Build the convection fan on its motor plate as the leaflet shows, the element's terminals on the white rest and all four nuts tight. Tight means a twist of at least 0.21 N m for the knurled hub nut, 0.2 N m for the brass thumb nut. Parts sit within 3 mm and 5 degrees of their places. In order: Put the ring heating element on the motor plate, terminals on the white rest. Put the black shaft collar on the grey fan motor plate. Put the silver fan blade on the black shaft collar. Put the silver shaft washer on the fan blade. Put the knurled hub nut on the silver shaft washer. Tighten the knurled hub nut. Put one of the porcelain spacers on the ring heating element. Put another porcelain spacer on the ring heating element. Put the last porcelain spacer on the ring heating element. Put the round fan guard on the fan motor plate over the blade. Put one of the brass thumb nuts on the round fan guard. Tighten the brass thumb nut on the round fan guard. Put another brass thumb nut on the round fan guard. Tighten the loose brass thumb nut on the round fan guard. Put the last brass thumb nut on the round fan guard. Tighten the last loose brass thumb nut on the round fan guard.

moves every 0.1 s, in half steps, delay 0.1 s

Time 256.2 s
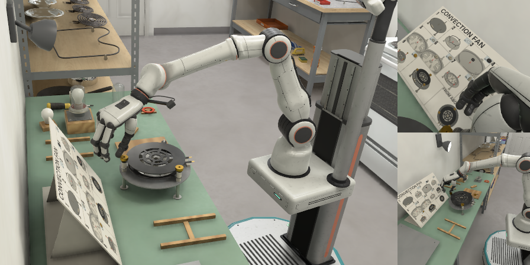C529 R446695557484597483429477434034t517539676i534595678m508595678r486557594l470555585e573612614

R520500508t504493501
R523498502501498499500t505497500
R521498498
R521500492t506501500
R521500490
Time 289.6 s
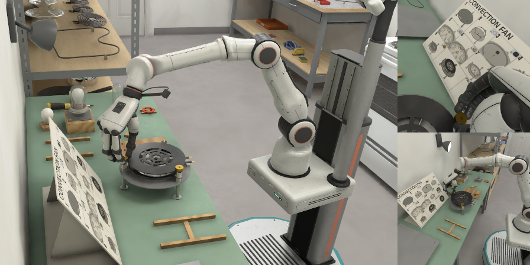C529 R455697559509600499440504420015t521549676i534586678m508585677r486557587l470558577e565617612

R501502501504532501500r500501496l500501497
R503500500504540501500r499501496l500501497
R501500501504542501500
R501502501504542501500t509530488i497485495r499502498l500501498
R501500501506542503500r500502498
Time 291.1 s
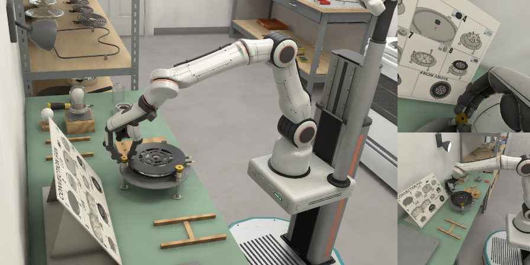C529 R455698558506600500402506516013t512551674i534582676m509587677r486561579l469560572e576612605

R500500506507546501500t522532487m499482492
R501500499506544500500
R500500497506544500500t521533487i496483494m499490496
R498500496506544500500
R498500496506542500500
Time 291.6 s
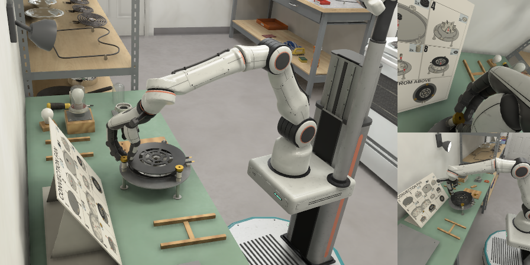C529 R455698559505600501416503554012t514550675i534585677m509581676r486561579l469560572e571616598

R498502496506542500500t523533486i496482493m499491495
R500502497503530500500t526533486
hold
hold
Rt512529489i498484494
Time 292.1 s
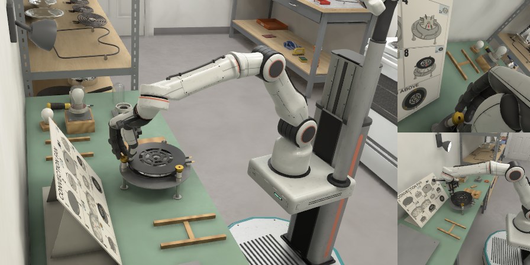C529 R456698559505600503431501572008t514552674i532587678m507576673r486561579l469560572e565621593

R493500493501502499500
R493500493501512499500
R496500493500524500500
R496500493501528501500
R496502493503530500500t514528490i498482494m501494498
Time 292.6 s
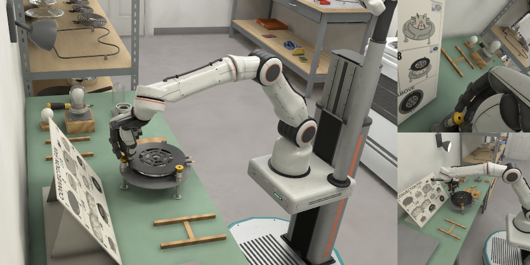C529 R456697559505600503440501580003t509556672i533586677m507576673r486561579l469560572e563624591

R494502494503530500500
R496504496503528500500
R497508494501520499500i496483494m499490496
Rt514521492m499489496
Ri497484495
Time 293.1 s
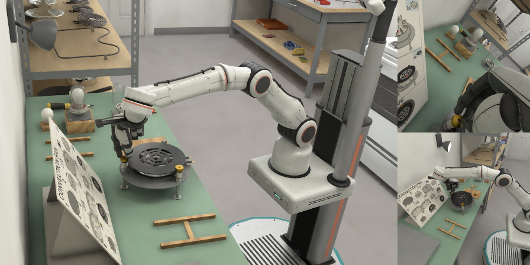C529 R455696559506600504461498592000t509563671i533581677m508579674r486561579l469560572e555633585

Rt515521492
hold
Rt514513496i497490496m500493498r500499502l501499502
Rt510495502i499501499m500504501r500498506l502497507
Rt507479505i500511500m500514503r500498508l501498507
Rt509475506i501513501m500515503r500497511l501497509
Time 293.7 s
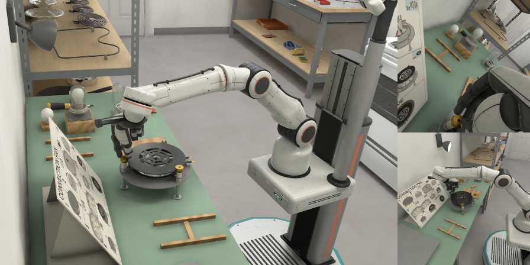C529 R455697559506600504461498592000t509562670i534584677m509584676r486559585l470557578e555633585

Rt511471507i500512501
Rt513471506i500505500
Rt513478503i499501500r500500502l500500502
Rt503498500i500499500
Rt499507499
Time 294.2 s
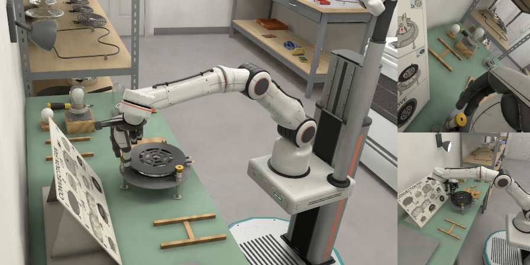C529 R455698558506600504460498592044t525529677i534595678m509594678r486557593l470555584e555634585

Rt496509499
R506488511499492501500t498506500
R512474525499482501500
R518466545499470501500
R523474557497458500500
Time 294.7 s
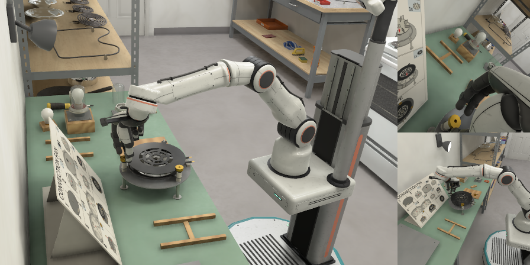C529 R456695562505600504452498588034t521538677i534594678m509594678r486557594l470555585e558629588

R527482564496452502500
R529486569497450503500
R530490570497448503500
R530492567496450502500
R530494570496450502500
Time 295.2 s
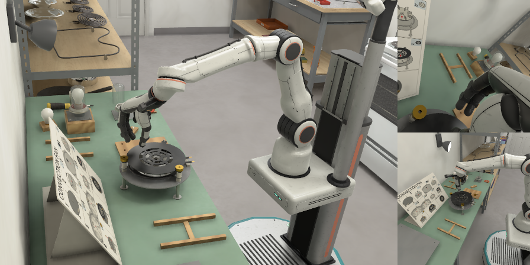C529 R464691581502600503415500552034t521539677i534594678m509594678r486557594l470555585e585608610

R529496571496448502500
R530498570496448502500
R527500564496452502500
R523502560496458502500
R520504555497462500500
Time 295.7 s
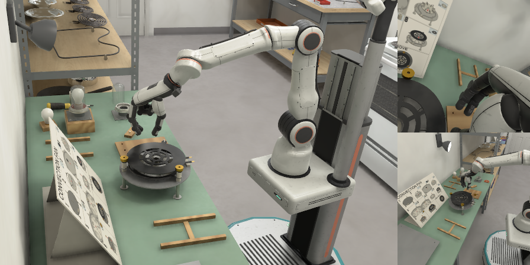C529 R470692596501600501401501512034t521539677i534594678m509594678r486557594l470555585e600604619

R518506550497466500500
R518510548497468500500
R518516548497468500500
R517520543497468500500
R517526546499466499500
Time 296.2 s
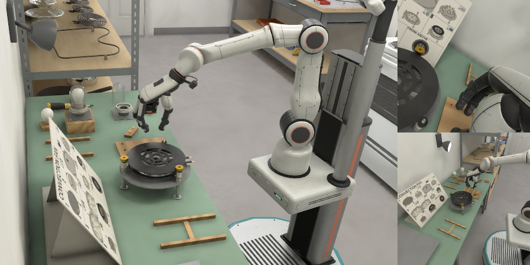C529 R475695610500600499402500479034t521539677i534594678m509594678r486557594l470555585e606604622

R517540546499466499500
R517554546497466497500
R515562536497472497500
R511566527499480499500
R507562515500488500500
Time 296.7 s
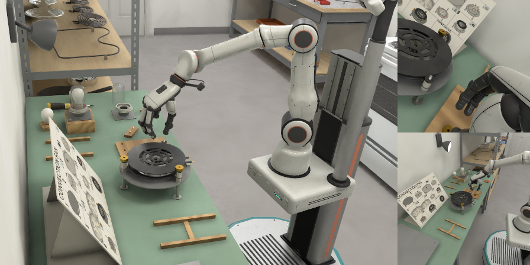C529 R479708620502600498412500452034t521539677i534594678m509594678r486557594l470555585e599604624

R506550508500494500500
R503528503
R501510501
hold
hold
